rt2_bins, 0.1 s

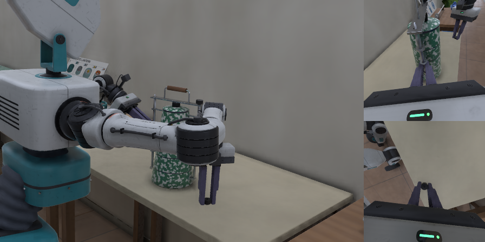R 363 -362 67, 1 0 -100, 87 -49 1, 22. L 450 0 176, 38 -73 -57, -89 -46 0, 8. Base. Camera -464 -1113 588, 66 70 -25, 74 -67 6

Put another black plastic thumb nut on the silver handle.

0 128 128 133 128 128 128 255 128 128 128 128 128 128 255 128 128 128
